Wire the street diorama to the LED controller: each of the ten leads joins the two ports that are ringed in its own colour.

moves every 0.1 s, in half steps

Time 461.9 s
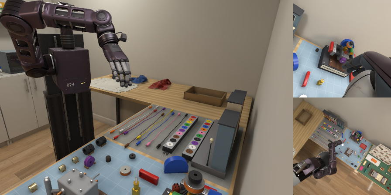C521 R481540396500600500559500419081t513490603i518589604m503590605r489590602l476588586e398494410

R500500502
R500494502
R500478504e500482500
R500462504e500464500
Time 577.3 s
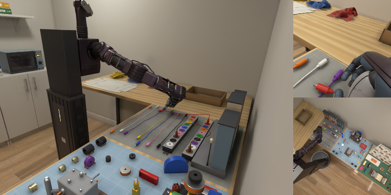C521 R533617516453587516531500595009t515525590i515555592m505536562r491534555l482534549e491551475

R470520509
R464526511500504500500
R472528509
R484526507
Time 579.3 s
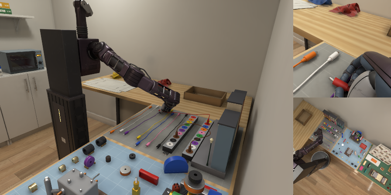C521 R527626518453587517533500594003t515528591i515550592m505536562r492534555l482533550e486556473

Rt500501499i500496498r500500499
Rt500507497i501492496m500500498r500500497l500500498
Rt501511495i502490494m500500497
hold
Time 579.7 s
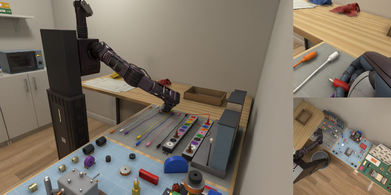C521 R527626518453587517533500594002t514528590i516547591m505536560r492534553l482533548e487556473

Rt501510496i502491495m500500497r500500498l501500498
R498496500r500500498
Rm500500497r500500498l501500498
R498494502i500490495r500500498l500500498
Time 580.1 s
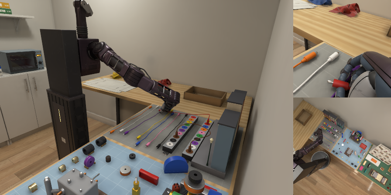C521 R527625518453587517533500594000t513529590i518547591m505536556r492534551l483533546e486556472

R498490502
R498486502m500500498r500500498l500500498e504486498
R498478502e502486496
R498474502e498490494
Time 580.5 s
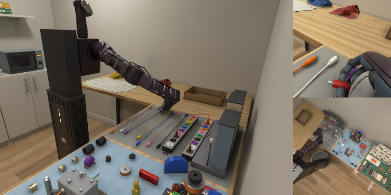C521 R527622518453587517533500594000t513529590i518547592m505536554r492534549l482533544e486553472

R498480502t502510495m500501498r500501499l500501499e494496494
hold
hold
hold
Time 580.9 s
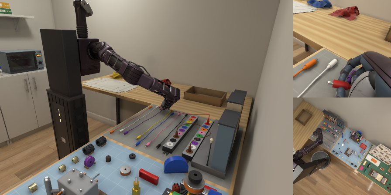C521 R527620518453587517533500594001t513529590i518547592m505537553r492534548l482534543e486553471

Rr500501499l500501499
hold
hold
R498504500
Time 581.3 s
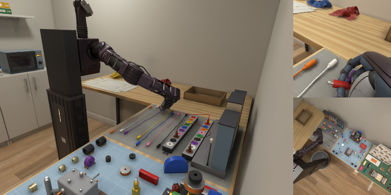C521 R527620518453587517533500594001t513529590i518547592m505537553r492535547l482535543e486553471

R498508500
R498516502
R500520502
R500518502
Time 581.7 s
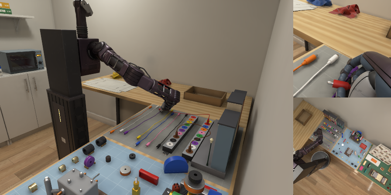C521 R527623518453587517533500594001t513529590i518547592m505537553r492535547l482535543e486555472

R498512502
R498506502
hold
hold
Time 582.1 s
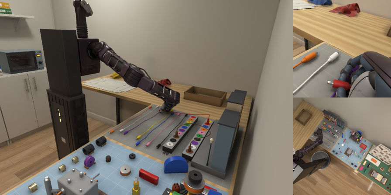C521 R527625518453587517533500594001t513529590i518547592m505537553r492535547l482535543e486556472

hold
hold
Rr499501500
Rt502506497i499493496m500500502r500500501l500500501
Rt502500500i497502499m500500505r500499505l501499504
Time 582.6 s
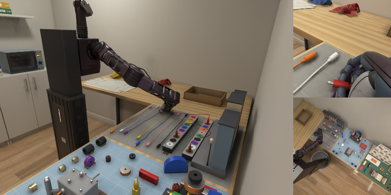C521 R527625518453587517533500594001t513529590i518547592m505537553r492536547l482535543e486556472

Rt502496501i497507500m500498507r500498507l501497505
Ri498507500m500499507l500498506
Rt501496501i499506500m500500505r500499504
Rt500498500i499502500r500500502
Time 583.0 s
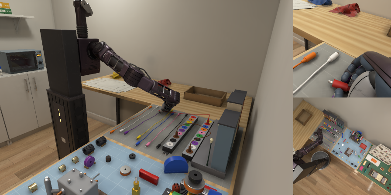C521 R527625518453587517533500594007t515525591i515554592m505536560r492534554l482532548e486556472

hold
R500498500i500499500
R504492498
R510482496t500501500
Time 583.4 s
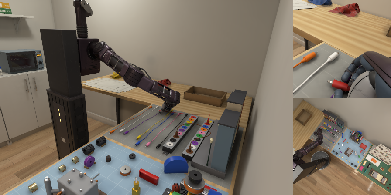C521 R527625518453587517533500594009t515524591i514555592m505537562r492534555l482532550e486556473

R520470493t500501500
R526462489
R522468491
R514478494
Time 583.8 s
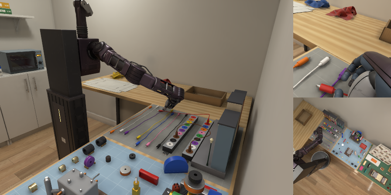C521 R532618516453587517533500594008t515525591i515555592m505537562r492534555l482532550e489553474

R506488498
hold
hold
R496500502
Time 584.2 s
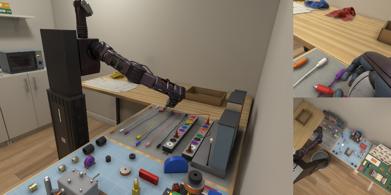C521 R533617515453587517533500594008t515525591i515555592m505537562r492534555l482532550e489553474

R490504504500498500500
R484510507500494502500
R476522509500490502500e504504506
R470528511500488500500
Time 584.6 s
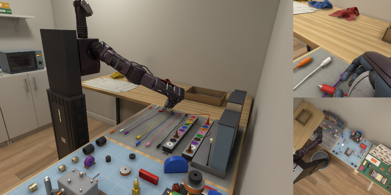C521 R531619516452586516530500595008t515525591i515555592m505537562r492534555l482532550e489553474

R474530509500492500500
R486528506500496500500
R494520504
R498512502
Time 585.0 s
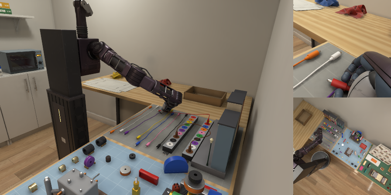C521 R527625517451586513525500597008t515525591i515554592m505537562r492534555l482532550e489556475

R498506502
hold
hold
hold
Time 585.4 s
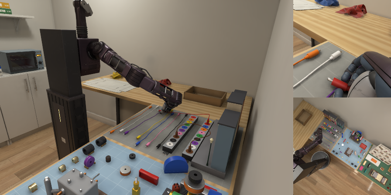C521 R527626517451586513525500597008t515525590i515554591m505536562r492534555l482532550e489557476

hold
Rt499504500i500495500
hold
hold
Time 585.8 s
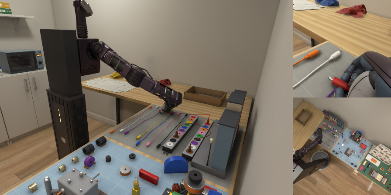C521 R527626518451586513525500597005t515527590i515552592m505536562r492534555l482532550e489557476

Ri501495500
Rt500502500i501495500
Rt500497500i501495500
Rt500500499i500498499
